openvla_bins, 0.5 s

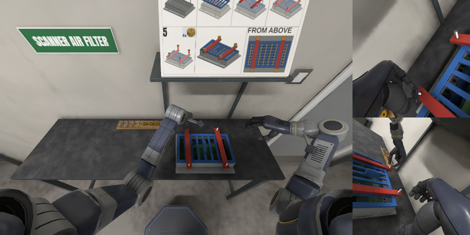R 377 75 603, -31 45 84, -76 -65 7, 65, tips 15 7 124, 21 86 126, 4 87 125, -12 87 122, -28 89 109. L 61 52 718, 0 66 75, -43 68 -60, 7, tips 16 -31 124, 16 -61 126, 7 -45 63, -10 -43 56, -22 -42 50. Base. Head 0 49. Camera 685, 0 -66 -75

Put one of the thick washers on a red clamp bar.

128 128 128 128 128 128 171 128 128 128 128 128 128 128 128 128 128 128 128 128 128 128 128 130 130 128 128 128 0 128 128 128 128 128 128 128 128 128 128 128 128 128 128 128 128 128 128 128 128
